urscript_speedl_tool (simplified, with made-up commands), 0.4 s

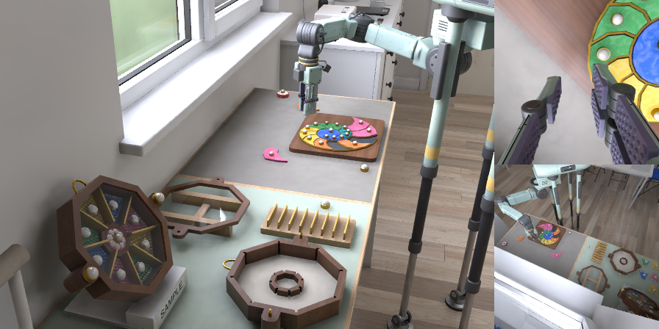R 196 673 1750, 0 100 0, 49 0 -87, 30. Base. Camera 756, 0 45 89, 100 0 0

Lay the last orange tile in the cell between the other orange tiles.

speedl(in_tool([0.147, -0.216, 0.004, 0.01, 0.00, 0.94]), a=5)
rq_move(192)
set_base([0.000, 0.000, 0.000])
